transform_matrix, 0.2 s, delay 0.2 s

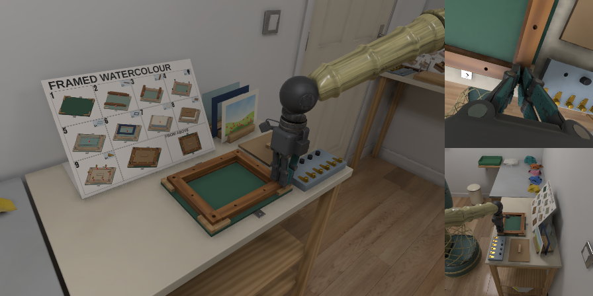R 648 -232 847, 1 0 -100, -4 -100 0, 9. Camera 289 323 1316, 63 -58 -52, -65 -76 5
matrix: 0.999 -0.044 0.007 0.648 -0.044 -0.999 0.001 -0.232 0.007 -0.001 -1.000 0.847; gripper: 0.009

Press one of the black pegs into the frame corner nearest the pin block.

matrix: 0.999 -0.044 0.001 0.649 -0.044 -0.999 -0.005 -0.232 0.001 0.005 -1.000 0.847; gripper: 0.028
